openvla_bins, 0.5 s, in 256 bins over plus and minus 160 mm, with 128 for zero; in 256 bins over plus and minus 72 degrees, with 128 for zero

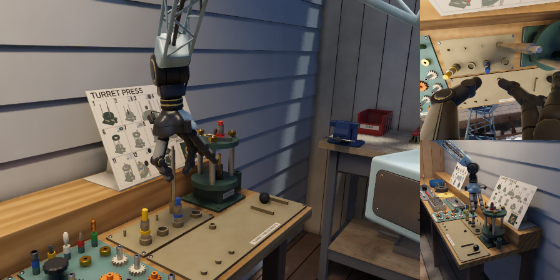R -89 85 1005, 5 95 30, 71 -25 66, 34, tips 0 -30 175, 30 124 157, 0 28 178, -30 116 165. Camera 488, 2 -97 -24

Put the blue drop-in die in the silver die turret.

127 152 133 128 128 128 58 128 128 128 128 128 128 128 128 128 128 131 126
